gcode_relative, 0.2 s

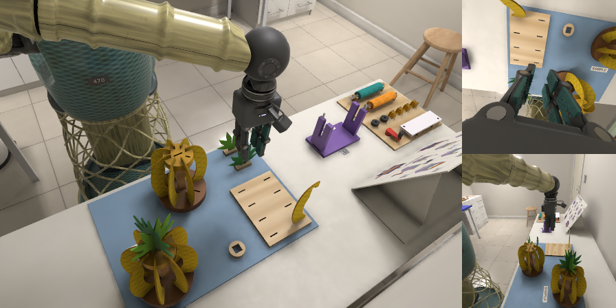R 630 289 229, 0 0 -100, 2 -100 0, 25. Camera 1047 52 760, -59 27 -76, 36 93 5

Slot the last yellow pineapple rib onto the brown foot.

G91 G1 X23.8 Y18.7 Z-4.1 A-0.2 B0.0 C20.4 S25.0
